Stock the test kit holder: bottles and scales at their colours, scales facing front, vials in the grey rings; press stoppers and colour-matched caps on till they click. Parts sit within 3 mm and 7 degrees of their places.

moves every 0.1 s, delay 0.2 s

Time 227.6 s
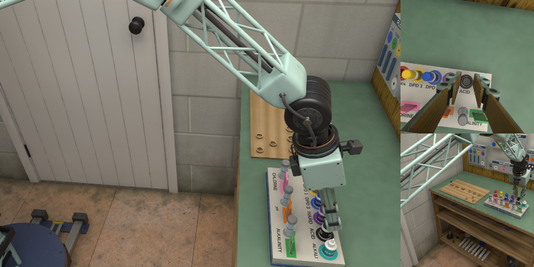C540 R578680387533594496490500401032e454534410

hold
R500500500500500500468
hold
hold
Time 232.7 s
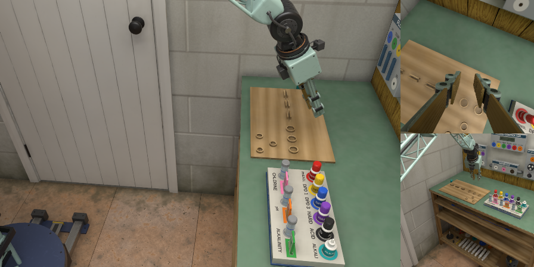C540 R590671492545589512522502402035e454532464

R508500555501494496500
R508499555501494496500
R507500555501495496500
R507500554501495496500
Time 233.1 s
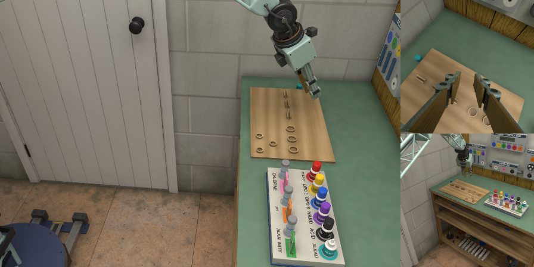C540 R593670516548586517530502405035e454538476

R507500555501495496500
R507502555502496496500
R507506554502497496500
R507511553501497496500
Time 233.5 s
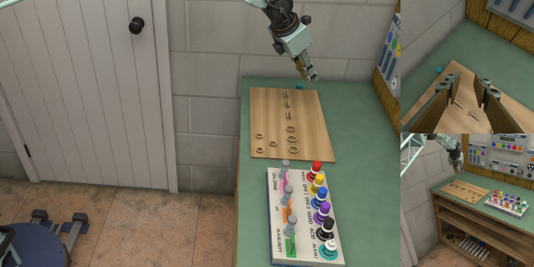C540 R596671540550584520537500407035e453546488

R507520547501497497500
R506527540
R504530526
R502527514
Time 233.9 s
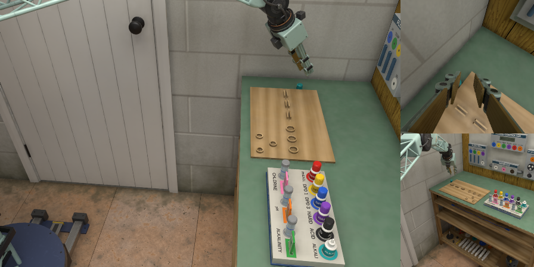C540 R599677562551583522541500409035e453562500

R502517504
R501511500
hold
R500502499
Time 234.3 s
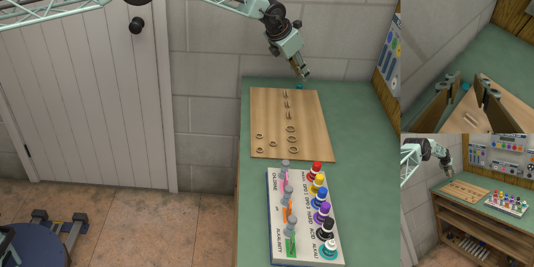C540 R600687567552582523541500409035e454576504

hold
R500500500
R500500500
R500504500
R500510500
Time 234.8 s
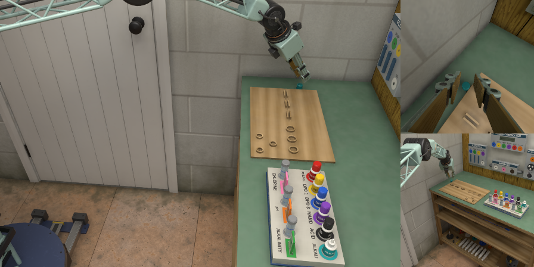C540 R600687567552582524541500409035e454576504

R500516500
R500517500
R500513500
R500508500
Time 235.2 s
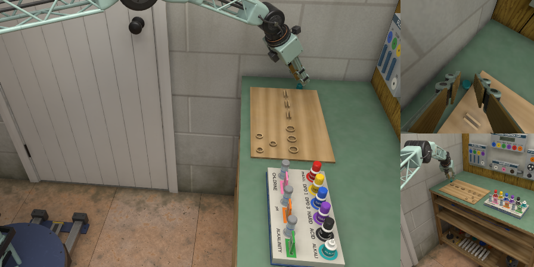C540 R599692567552582523541500409035e454579504

R500505500
R500504500
hold
R500500500500500500465
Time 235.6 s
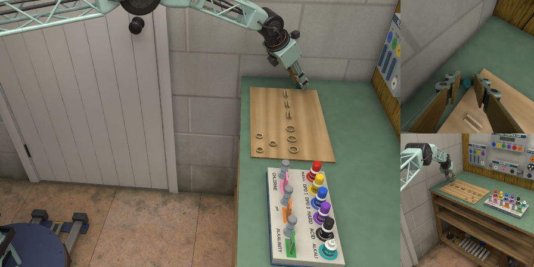C540 R600696567552582524541500409035e455583504

hold
hold
hold
hold
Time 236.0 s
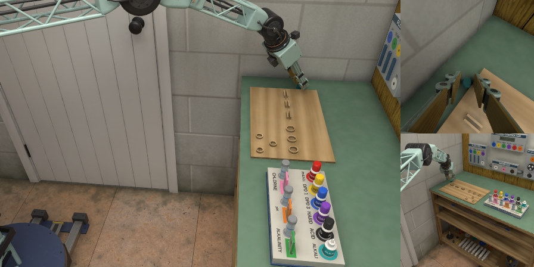C540 R599696567552582524541500409030e455583504

hold
R500499500
R500494500
R500487499
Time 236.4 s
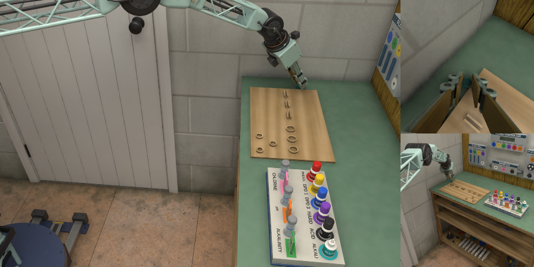C540 R599696567552582524541500409022e455583504

R500474497
R499464493
R497458484
R496460473
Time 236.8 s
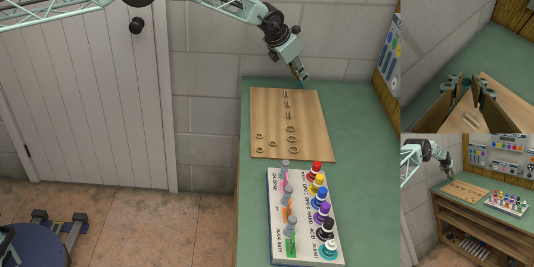C540 R600688567553581524541500409022e454577504

R495469462
R494477454500501502500
R494487448
R493493446499502502500
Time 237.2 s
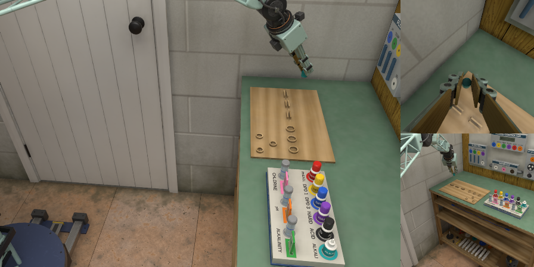C540 R598672553553581524541500409022e453555497

R493497445499502501500
R493500446499502501500
R493501446499502501500
R493501446499503502500
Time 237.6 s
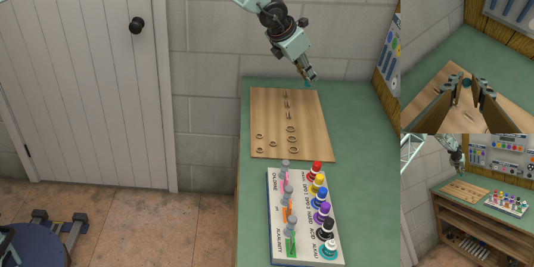C540 R595669530554581522538500408022e453540484

R492501446499503502500
R493500445499503501500
R492500445500503501500
R492500446500503501500
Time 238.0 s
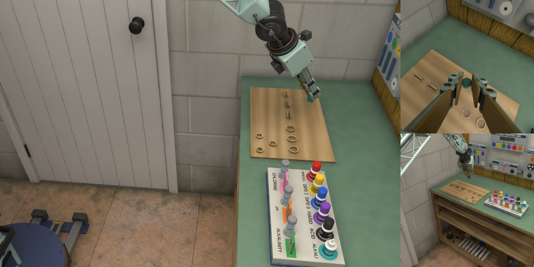C540 R592670506554581520535500406022e452532472

R493501445499503501500
R492501445499503501500
R492501446499503501500
R492500445500503501500
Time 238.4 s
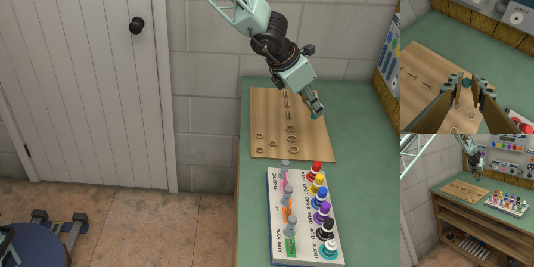C540 R589670482555581518531500405022e452526458

R492501445500503501500
R492501445499503501500
R492500446499503501500
R492501446499503501500
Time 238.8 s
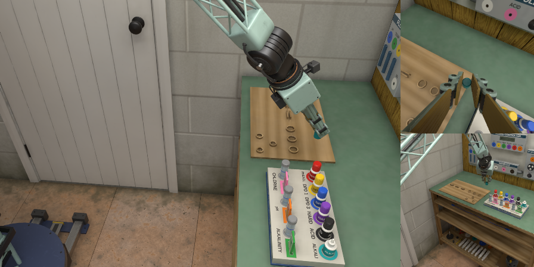C540 R586670458556582516527501404022e451522445

R492501445500503500500
R492500445500503500500
R492500446499503500500
R492501446499503501500
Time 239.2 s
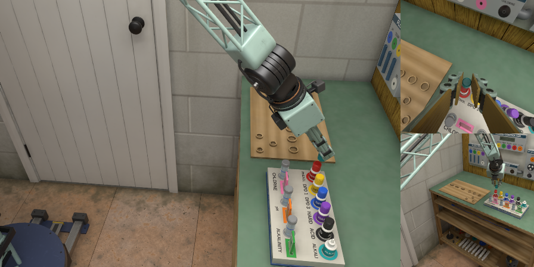C540 R583670434556582513522501403022e450520431

R492501446
R493501446500502500500
R493501446500503500500
R493501446499503500500
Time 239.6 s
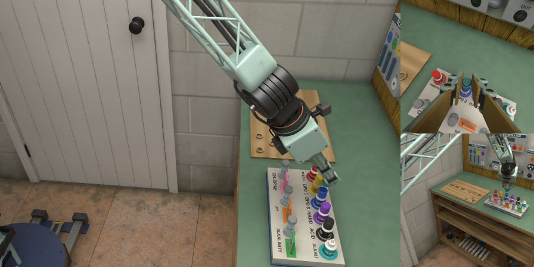C540 R580670410556582511519500402022e448519417

R493502448499502500500
R493503450
R495505459
R497507471
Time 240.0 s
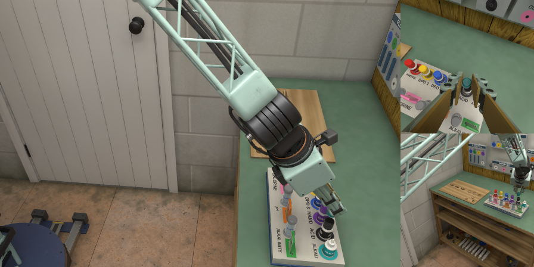C540 R577670386556582510516500401022e446521403

R498508484
R499506493
hold
R500501499499501500500
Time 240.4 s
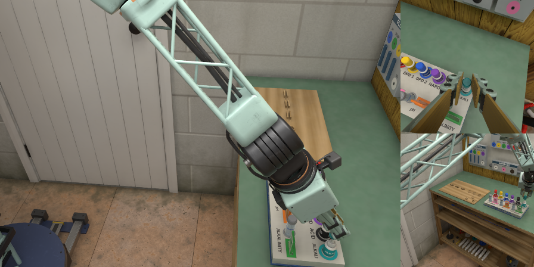C540 R576673375556582510517501401022e445524394

hold
hold
R500502500
R500504500
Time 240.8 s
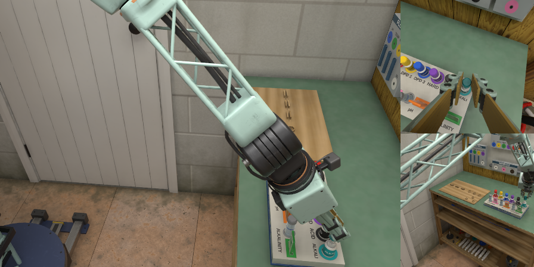C540 R576674375557582508515499401022e445525395

R500507500
R500508500
R500508500
R500508500
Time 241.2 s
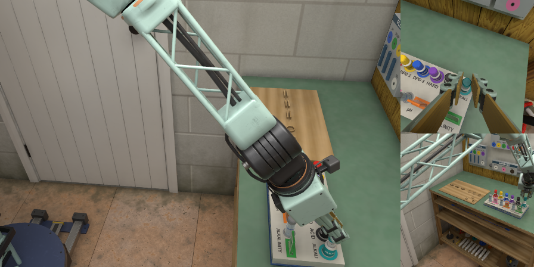C540 R576676375556582509516500401022e446526394

R500508500
R500507500
R500506500
R500504500501500500510
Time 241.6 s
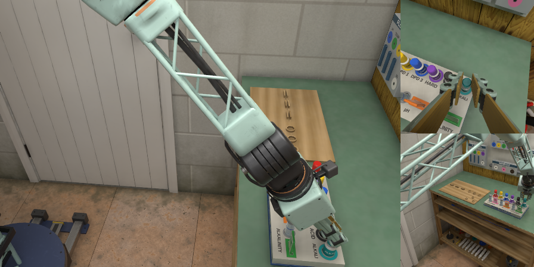C540 R576679375557582509516500401022e447528394

R500502500
R500502500500500500500
hold
hold
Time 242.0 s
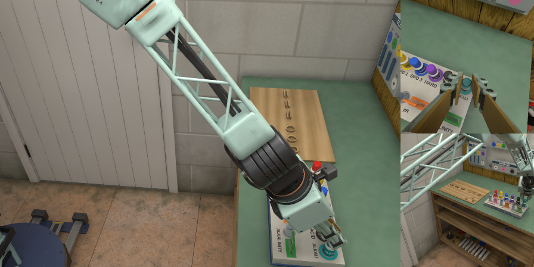C540 R576680374557582509516500401022e447529394

hold
R500498500
R500496500
R500493500
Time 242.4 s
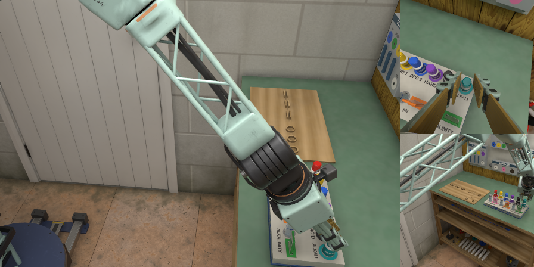C540 R576681375557582509516500401032e447530394

R500491500
R500492500500500500468
hold
R502499500
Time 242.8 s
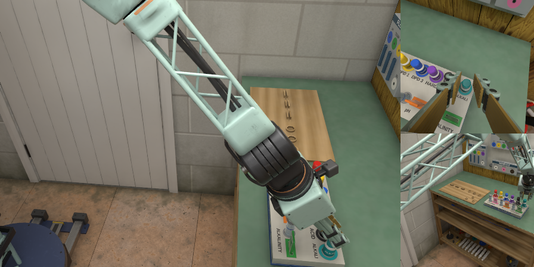C540 R576678375557582509515500401032e446528394

R503500501
R502500501
R501500500
hold
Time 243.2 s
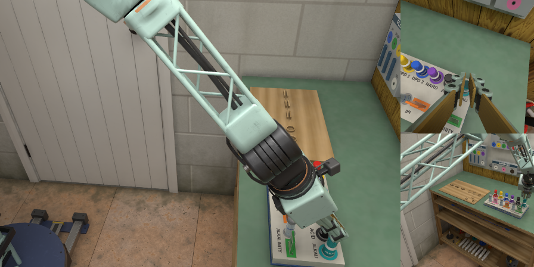C540 R576677375557582509516500401002e446527394

R500502500
R500504500
R500508500
R499511500
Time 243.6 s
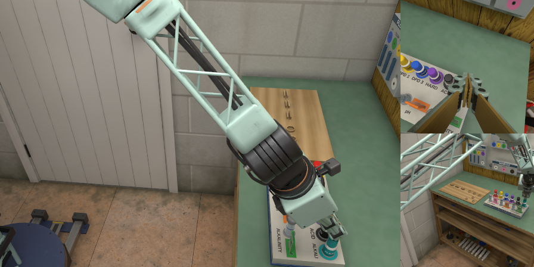C540 R577677375557582509515500401000e446528394

R499515501
R499519501
R500519501
R500518501
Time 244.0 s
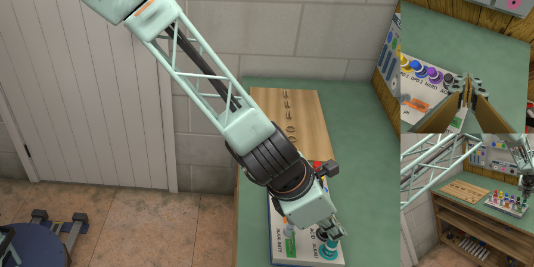C540 R577678375558581509515500401000e447528394

R500514501
R500509501
R500503501
R501498500
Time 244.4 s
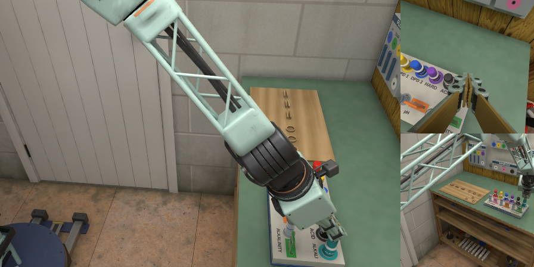C540 R576678375557581509515500401000e447528394

R501497500
R500496500500500500532
hold
hold
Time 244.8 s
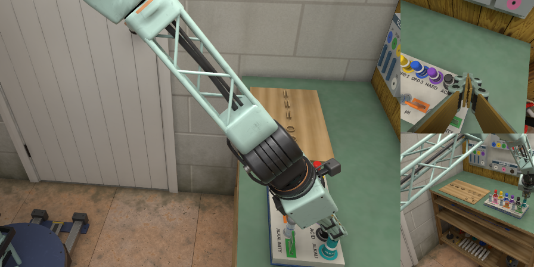C540 R577677375557582509515500401000e446528394

hold
hold
hold
hold
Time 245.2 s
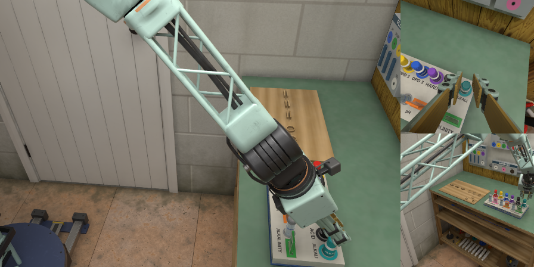C540 R576677375557582509515500401032e446527394

R498501500
R497502500
R498504499
R499506500
R500507500
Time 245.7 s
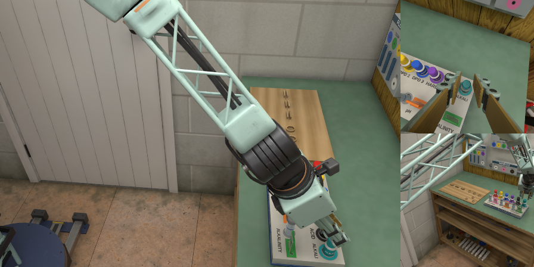C540 R576677375557582509515500401032e446527394

R500506500
R500504500
R500503500
hold
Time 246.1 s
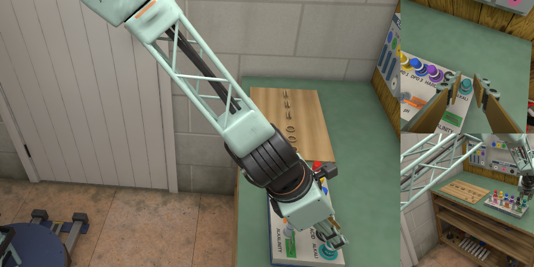C540 R576680375557582509515500401032e447529394

hold
hold
R500499500500500500468
R500500500
hold
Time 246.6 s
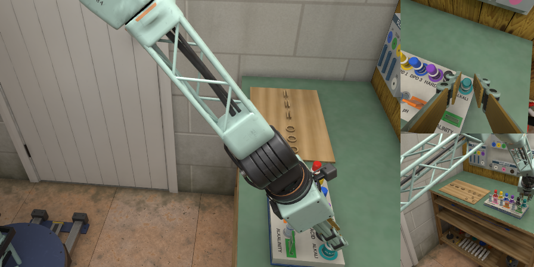C540 R576681375557582509515500401032e447529394

hold
hold
hold
R500500500
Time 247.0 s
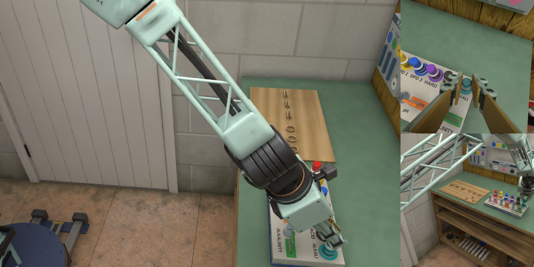C540 R576680375557582509515500401022e447529394

R500499500
R500497500
R500496500
R500496500
R500498500
R500499500
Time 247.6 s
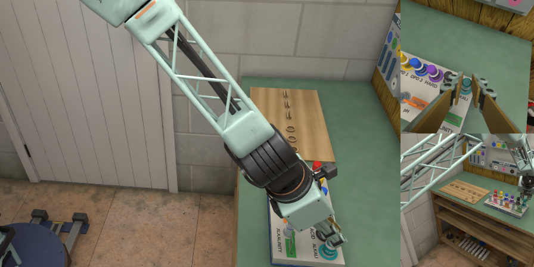C540 R576679375557582509515500401022e447528394

hold
hold
R500502500
R500505500
R500505500
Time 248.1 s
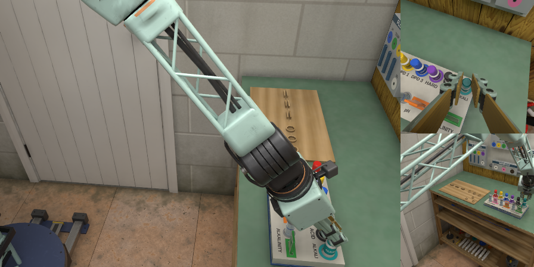C540 R576679375557582509515500401022e447528394

R500503500500500500510
R500501500500500500508
hold
R500501500
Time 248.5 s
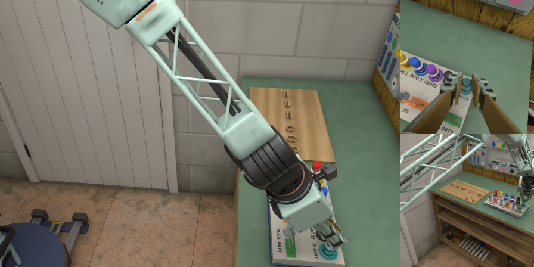C540 R576680375557582509515500401022e447529394

R500499500
R500495500
R500488500500500500540
R499477500500500500540
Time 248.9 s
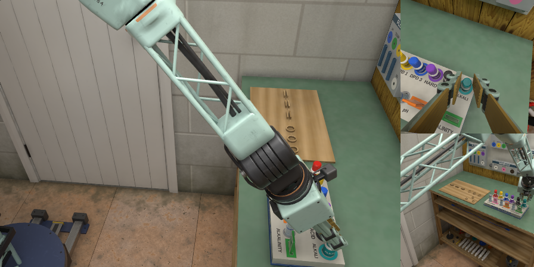C540 R576681375557582509516500401030e447529394

R499469501500500501540
R499468502500502503540
R499472503500504506540
R499475504500504507540
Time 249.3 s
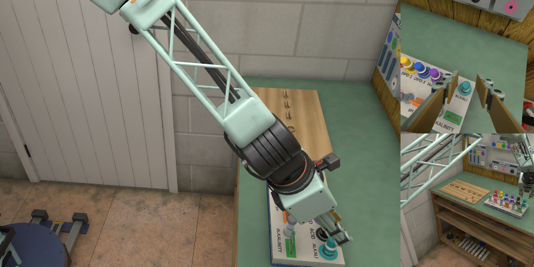C540 R576671375557582509515500401053e444523395

R497473506500505507540
R495470510500506508540
R495467514500507509540
R491468519500508511540
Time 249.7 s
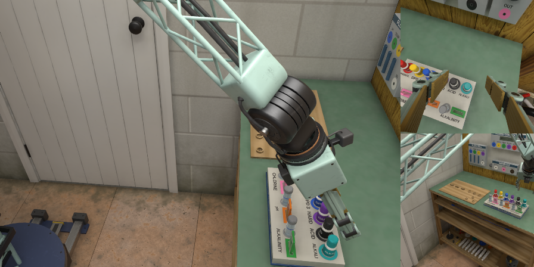C540 R575659377550586506509502400102e442516399

R489471526499508511540
R488477527498508510531
R490485524499506508500
R494493517500504506500
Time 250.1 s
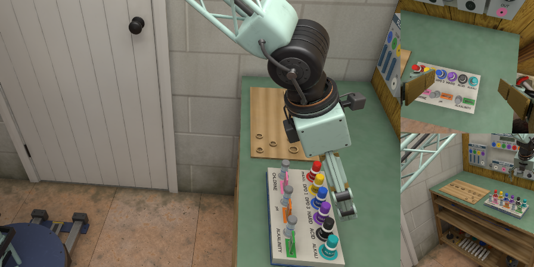C540 R571645385538592501497502400159e439508408

R496498511500502504500
R498500506
R499500502500500501500
hold
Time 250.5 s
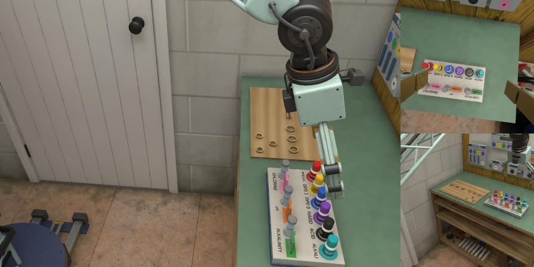C540 R568641392530595497490500401176e439505415

hold
hold
hold
hold
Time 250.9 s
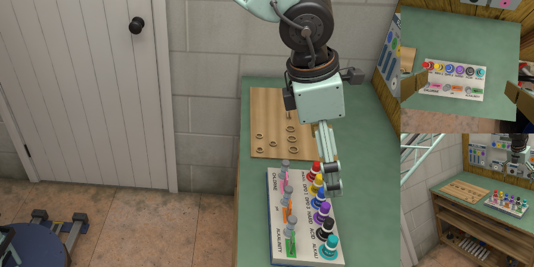C540 R567641393530595497490500401176e439505415

hold
hold
hold
hold
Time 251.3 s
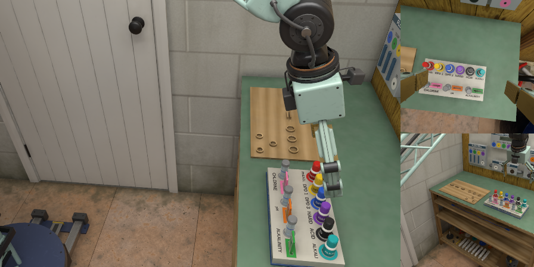C540 R567641393530595497490500401176e439505415

done
